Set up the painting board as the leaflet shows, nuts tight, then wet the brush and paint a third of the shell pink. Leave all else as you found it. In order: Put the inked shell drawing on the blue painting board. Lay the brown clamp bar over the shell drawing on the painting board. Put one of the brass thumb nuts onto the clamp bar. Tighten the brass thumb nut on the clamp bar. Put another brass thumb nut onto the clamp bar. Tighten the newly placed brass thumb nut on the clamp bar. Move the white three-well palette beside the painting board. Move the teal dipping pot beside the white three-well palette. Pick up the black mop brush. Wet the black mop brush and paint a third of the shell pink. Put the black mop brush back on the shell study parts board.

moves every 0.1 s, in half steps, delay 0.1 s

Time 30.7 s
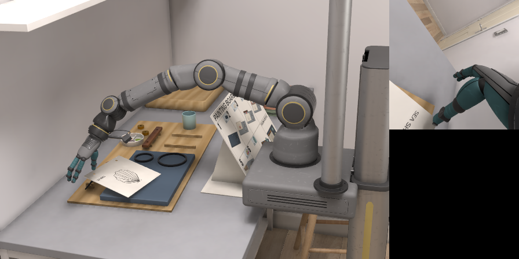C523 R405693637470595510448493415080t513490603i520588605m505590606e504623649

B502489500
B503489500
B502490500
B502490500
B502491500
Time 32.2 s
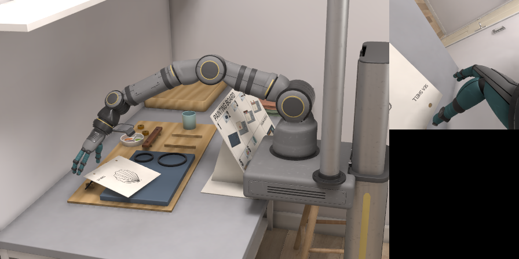C523 R407693648470595510448493415080t513490603i520588605m505590606e505623661

B500499500
hold
hold
B500499500
B500498500
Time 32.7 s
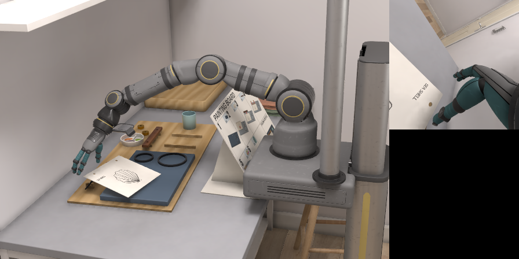C523 R407693649470595510448493415080t513490603i520588605m505590606e506623661

B500497500
B501497500
B501497500
B501497500
B500496500
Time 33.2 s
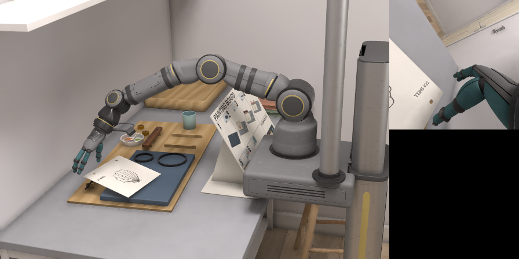C523 R407693650470595510448493415080t513490603i520588605m505590606e506623663

B501496500
B501496500
B501496500
B501495500
B501495500
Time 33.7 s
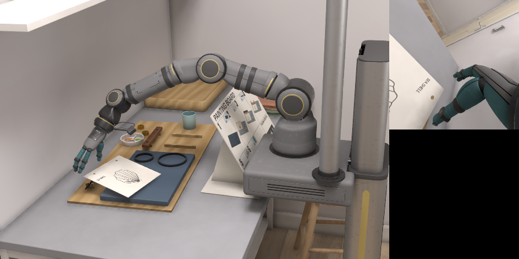C523 R407693652470595510448493415080t513490603i520588605m505590606e506623664

B501495500
B501495500
B501494500
B501494500
B501495500
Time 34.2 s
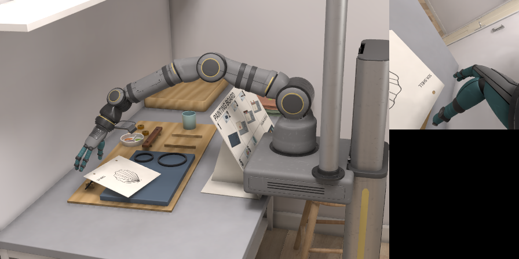C523 R408693655470595510448493415080t513490603i520588605m505590606e506623668

B501495500
B501494500
B501494500
B501494500
B501494500
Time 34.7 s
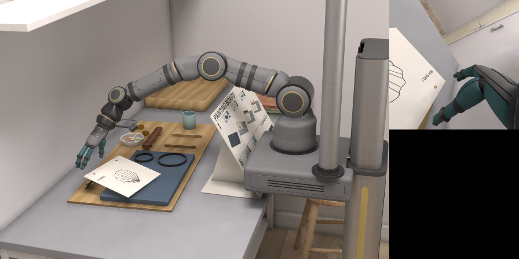C523 R408693658470595510448493415080t513490603i520588605m505590606e507623670

B501494500
B501495500
B500501500
hold
hold
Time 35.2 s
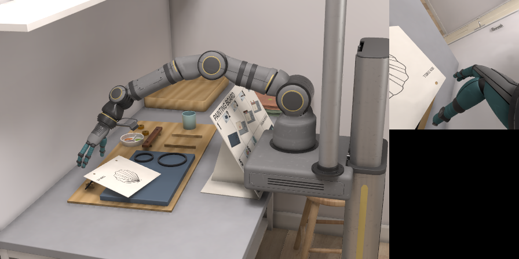C523 R408693660470595510448493415080t513490603i520588605m505590606e507623672

hold
hold
hold
hold
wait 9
B500502500
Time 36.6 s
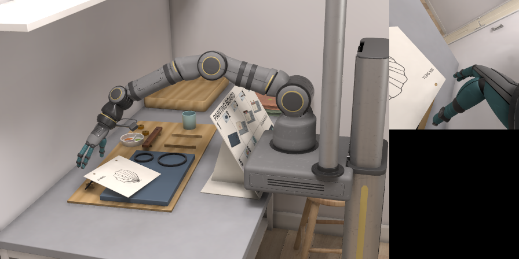C523 R408693659470595510448493415080t513490603i520588605m505590606e507623672

B499504500
B499506500
B499505500
R501500506 B500498500
R502504518
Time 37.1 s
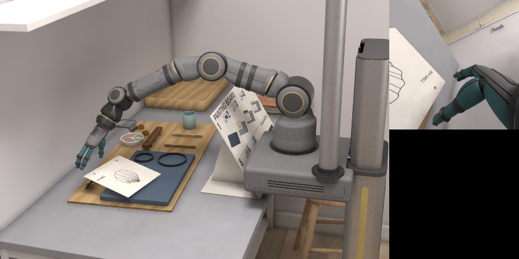C523 R408693657470595510448493415080t513490603i520588605m505590606e507623670

R506508536
R508518547498502500500
R508524549
R505530546
R504534530500502500500
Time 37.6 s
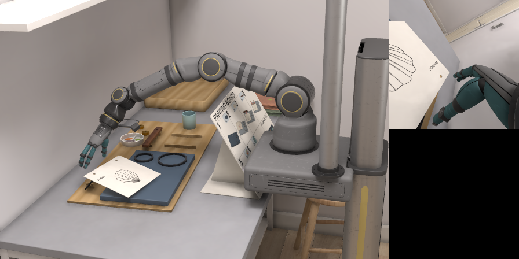C523 R409696666470595510448492415080t513490603i520588605m505590606e507626675

R502534514
R503532506
R506522501500500500500
R510512497500498498500
R513506492500494496500
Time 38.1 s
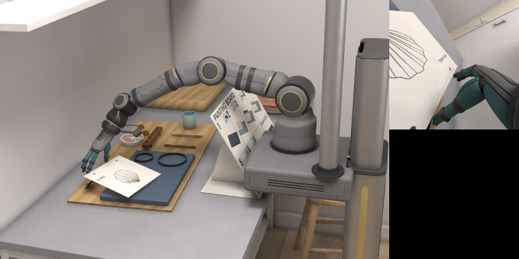C523 R410702668470595510447493415080t513490603i520588605m505590606e507629676

R515504490499490494500
R517504490499488492500
R519504490499488490500
R519504490499486490500
R521504487499486490500
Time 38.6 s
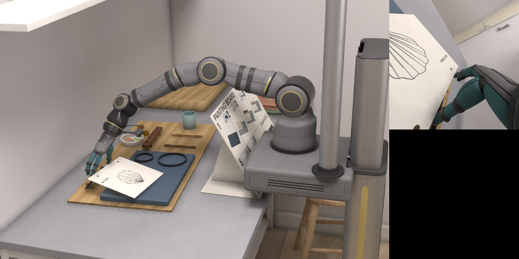C523 R413703666474596508453495412080t513490603i520588605m505590606e507629676

R519506490499486490500
R519504490499486490500
R519504490499486488500
R519504488499486488500
R519504488499486490500
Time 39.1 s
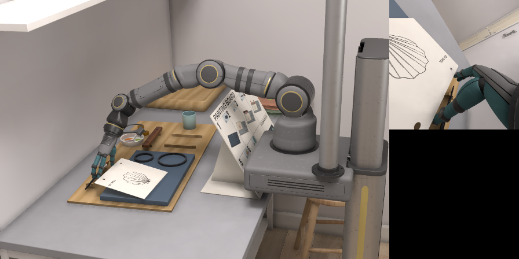C523 R417704663481598505462497408080t513490603i520588605m505590606e506631675

R519504490501486490500
R517502490499488492500
R513502492499492494500
R508500497500496496500
R504500500
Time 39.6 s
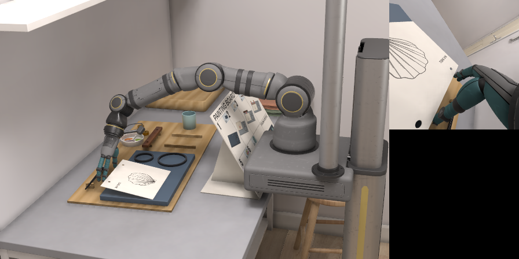C523 R420705661486599503469499405080t513490603i520588605m505590606e505633674

hold
hold
R500492502
R500484500
R505474491502502502500
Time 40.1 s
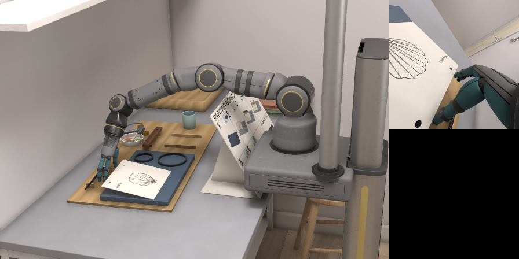C523 R420704661487599503469499405080t513490603i520588605m505590606e505633673

R514470480506502503500
R530470464511504507500
R546474450515506510500
R559482441517508510500
R567490438519508510500
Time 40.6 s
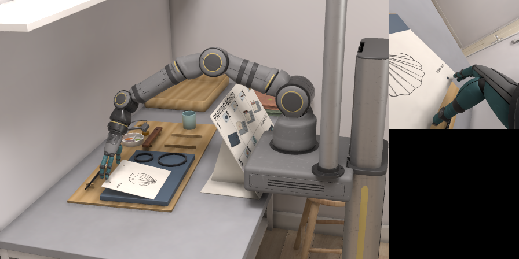C523 R426699654482598511466504406080t513490603i520588605m505590606e510616672

R571502439517506508500
R572512445513504507500
R565520454511504505500
R554526465
R536532478504502502500
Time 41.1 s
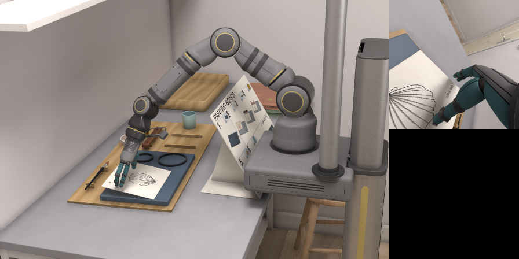C523 R438701645478595521462511408080t513490603i520588605m505590606e516605668

R519534490
R508530501
R503520508
R503510510
R501504510
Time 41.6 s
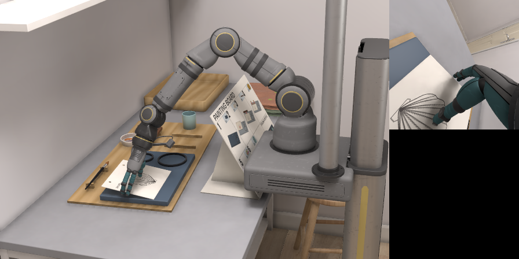C523 R441707643478595522462512409080t513490603i520588605m505590606e516605669

R501500510
R501500510
R503498510
hold
hold
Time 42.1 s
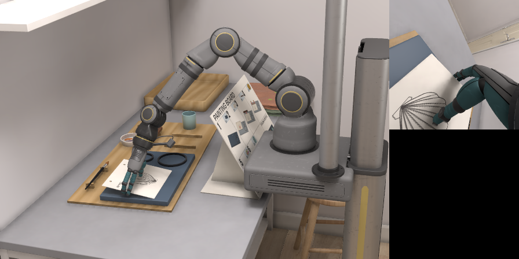C523 R442707645478595522462512408080t513490603i520588605m505590606e516605670

R500500504
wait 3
R500492500
R498484500
R492472503
R485466510498498498500
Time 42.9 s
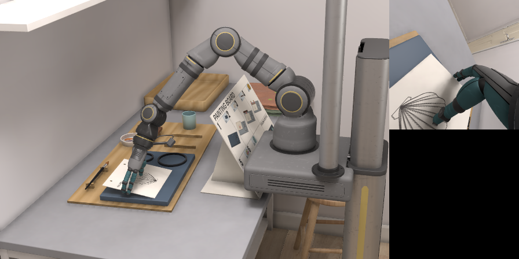C523 R442706645478595522462512408080t513490603i520588605m505590606e517605670

R471466526494496497500e496504498
R457470541489494495500
R444474555487494495500
R439480560485494496500
R435488562485494496500
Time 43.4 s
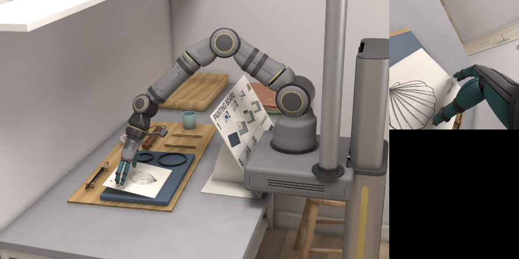C523 R436700650479596517464509407080t513490603i520588605m505590606e516607671

R435496562485494494500
R438506558485494496500
R448512551487494495500
R464522536
R480528522
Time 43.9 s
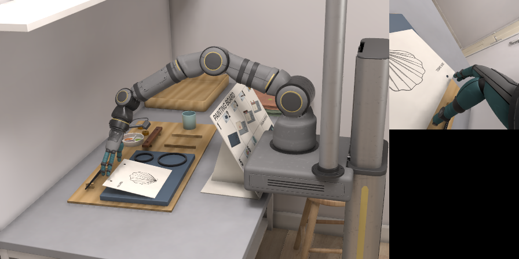C523 R422700662483598505469500405080t513490603i520588605m505590606e507626675

R495528509498500500500
R502522502
R508514499
R510508499
R512502499
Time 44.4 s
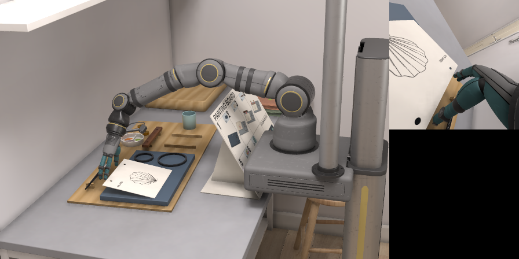C523 R421705663483598504469499405080t513490603i520588605m505590606e507630676

R512500497
R512500497
R512502497
R510500499
R508500499
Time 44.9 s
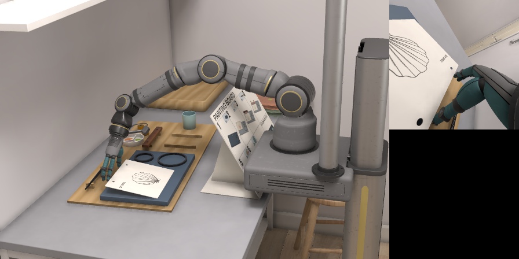C523 R423705663483598504469499405080t513490603i520588605m505590606e508627677

R506500499
hold
hold
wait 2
R502498500
R504500500
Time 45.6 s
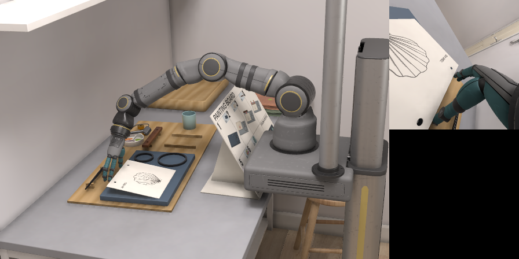C523 R424705662483598504469499405080t513490603i520588605m505590606e508626677

hold
R504500502
R504498502
hold
R502498500
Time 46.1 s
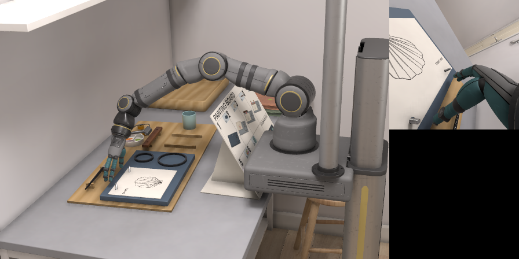C523 R425705662483598504469499405080t513490603i520588605m505590606e508625677

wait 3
R502492502t500507502i500497501m500497500
R502482504500502500500t500512502i500491501m500492500
R506470517500508500500t500515501i500488501m500489500
R510464535498518498500m500489500
R518468566496532498500t500508499i500496498m500489500
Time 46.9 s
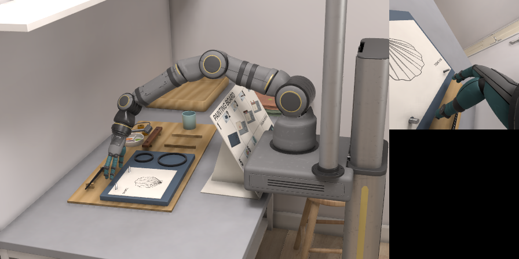C523 R425704663483598504468499405068t513500605i520579607m505582606e509624677

R525478596494546497500t500509500i500495499m500488500
R530490619494556497500t500511500i500491500m500488500
R534496631493562495500t500505500i500489500m500490500
R536498637493564495500t500503500i500491500m500495500
R537498639493566495500t500503500m500497500e534478532
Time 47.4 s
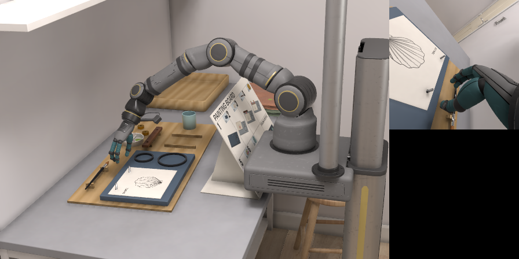C523 R430700681487599505441496419039t513514605i520567606m505565606e516616684

R537500641493566495500t500503499i500498499m500497499e534482528
R537500641493566495500t501513498i500494499m500492498e527488525
R537500641493566495500t500502500i500498500m500498500e523494525
R537500641494566497500t500498500i500501500m500502500e521498522
R537500639494568497500
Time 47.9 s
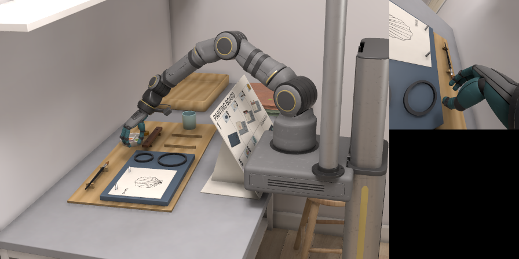C523 R438700708493600505411496454024t513522604i520559605m505558604e522613690

R537500639494568497500
R536500637493566495500
R534502635493564495500
R533510623493558495500
R527518608496552496500
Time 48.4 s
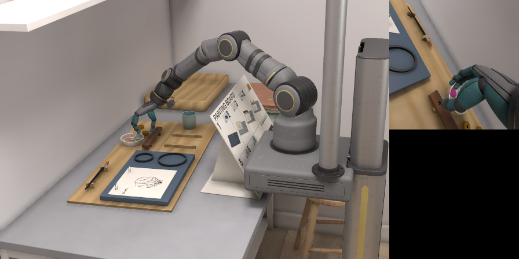C523 R446700738498600502400498502032t513517604i520562605m505562605e524616695

R522522580498538498500
R514522553500526498500
R507514527
hold
R500502504
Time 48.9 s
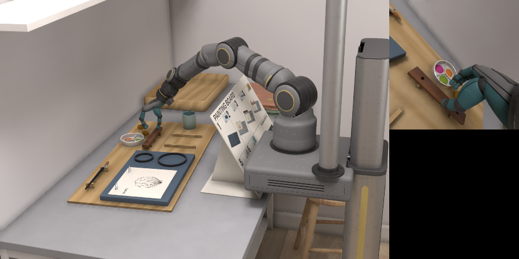C523 R449704752500600500403500524033t513517604i520562605m505562605e523621697

hold
hold
R500510500
R500524500
R502538500
R502544502500502502500
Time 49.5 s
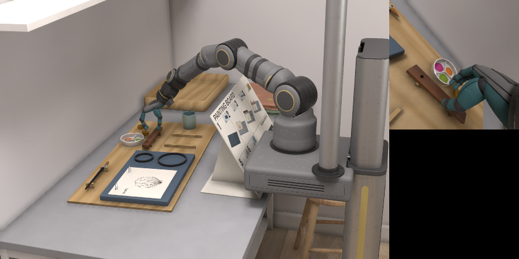C523 R449705752500600500403500525033t513517604i520562605m505562605e523622697

R500540500
R500530500
R500518500500500500500
hold
hold
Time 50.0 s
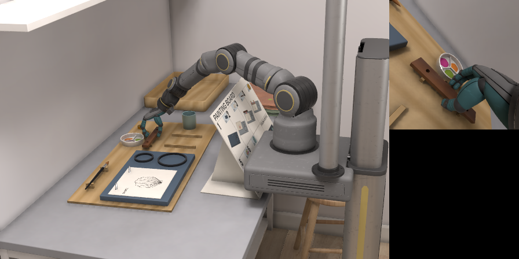C523 R449713752500600500403500525033t513517604i520562605m505562605e522627699

hold
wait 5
Rt500505500i500496500m500496500
hold
Ri500496500m500496500
Rt500503500i500496500m500496500
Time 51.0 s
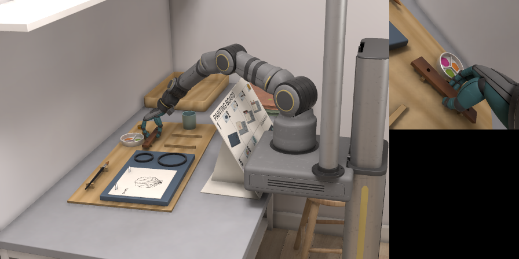C523 R449713752500600500403500525025t513520604i520559605m505559605e522627699

Rt500503500i500496500m500496500
Ri500496500
Rt500505499i500498499m500499499
Rt501517495i499493498m500494497
Rt503528489i498488496m500488495
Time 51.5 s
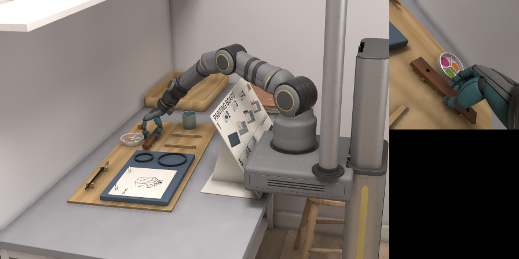C523 R449713752500600500403500525020t513523604i520555605m505556604e522627699

Rt503529487i498486495m500487494
R500498498t503528488i498484495m499485494
R500496498
R500484498
R497468494t503526489i499485495m500487495
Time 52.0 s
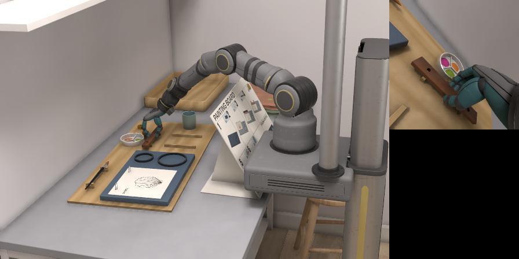C523 R449712752500600500403500525018t513524604i519555605m505555604e522626699

R496452480t502524491i499487496m500488496
R489442459t502521492i499489496m500490496
R482446430t502519494i499490497m499490496
R474458400t502516495i499491498m500492497
R469476377t501515495i499492498
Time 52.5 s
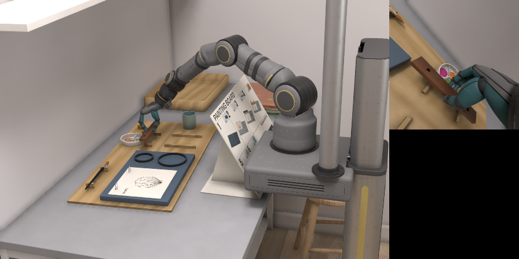C523 R447703743500600500403499525019t513524604i520555605m505555605e522616693

R466488363t501514496i499493498m500493498
R465496357
R465498355t501515495m499492497
R465498355t502516495i499492498
R465500355t502517495
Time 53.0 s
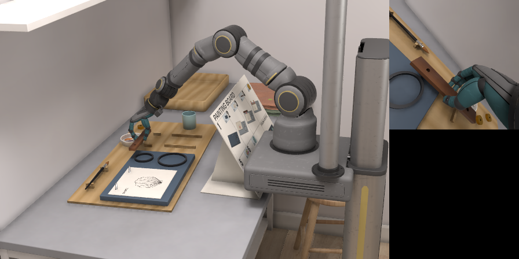C523 R440701718500600500403500525019t513523604i520555605m505555605e520608683

R465500355t502518494i499491497m500492496
R465500355
R465498355
R463498355t502519494i498491497m499491497
R465500361t502521493i498490497
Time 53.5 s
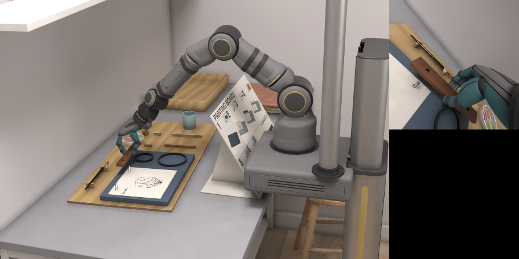C523 R433701689500600500403500525019t513524604i520555605m506555605e516604665

R466502369t502522492m499490496e486520385
R473504388i499489497e490522400
R478506416t502521492e493522424
R488506447e496516452
Re499510476
